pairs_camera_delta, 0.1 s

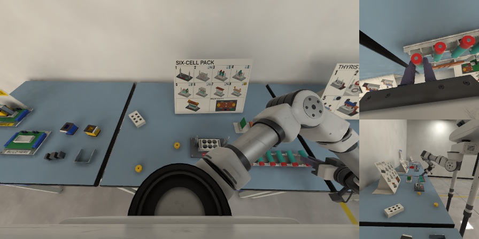R 571 177 551, 1 -13 99, -100 -2 1, 20. Base. Head 0 53. Camera 1411, 0 -60 -80

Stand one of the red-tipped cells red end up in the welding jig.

position x=-27 y=-19 z=-28 rotation rx=-6.5 ry=+0.0 rz=+0.0 grip=-20 | base forward=+0 left=+0 turn_left=+0.0 | head pan=+0.0 tilt=-0.1
